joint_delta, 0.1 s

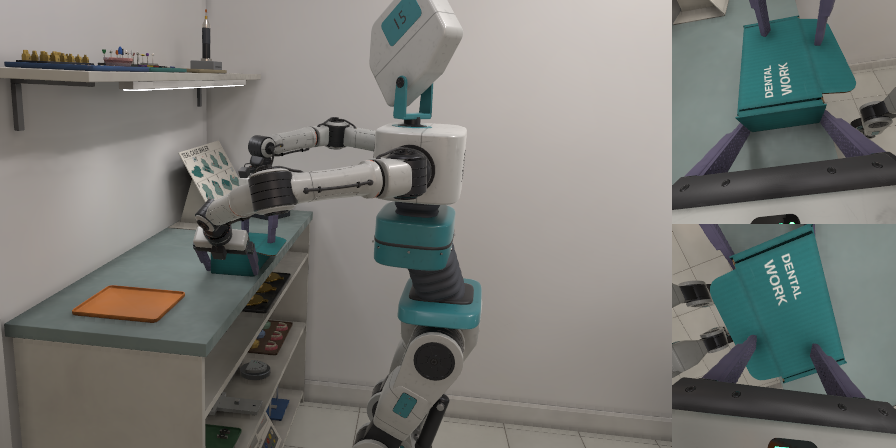R joints 95 22 -97 85 -86 84 -5, 502 -74 78, 3 1 -100, 93 -37 2, 92. L joints 86 44 -108 88 -51 40 -64, 518 81 24, 9 -69 -72, -99 -12 -1, 120. Torso joints 364. Base. Camera -103 1579 547, 21 -95 -24, -97 -23 4

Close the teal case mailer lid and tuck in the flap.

R521515484547499486585501 L502500499502500501502490 B500500500
